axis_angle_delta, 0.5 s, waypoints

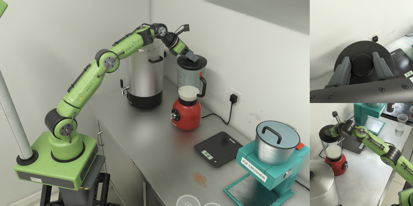R 450 -496 1316, 36 -69 -63, -89 -46 1, 51. Camera -702 -547 1863, 79 16 -59, 20 -98 0

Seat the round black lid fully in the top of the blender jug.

position: 0.2 0.0 0.1; rotation: -0.12 -0.89 0.44 0.6; gripper: 3.8
